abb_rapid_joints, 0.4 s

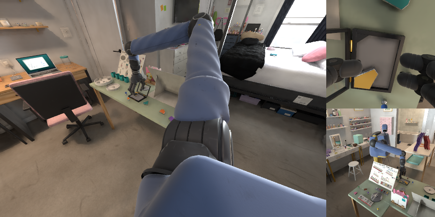R joints -22 113 8 96 -68 17 26, 634 -761 873, 7 -2 -100, 17 99 0, 50, tips 0 -37 160, 15 35 161, -15 35 161. Torso joints 549. Base. Head -66 39. Camera 89 -87 1375, 32 -71 -64, -91 -41 0
MoveAbsJ [-22.1,112.6,7.7,96.0,-68.0,16.7,26.1], vmax, fine, tool0;
g_MoveTo 49.8;
Set_thumb [0.0,-36.8,159.6];
Set_index [15.2,35.5,161.2];
Set_middle [-15.2,35.4,161.2];
Set_torso [548.8];
Set_base [0.0,0.0,0.0];
Set_head [-65.9,39.0];

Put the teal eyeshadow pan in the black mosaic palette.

MoveAbsJ [-17.9,111.3,5.2,99.2,-70.7,15.9,56.7], vmax, fine, tool0;
Set_thumb [0.0,-36.6,159.5];
Set_index [15.2,35.2,161.2];
Set_middle [-15.2,35.3,161.3];
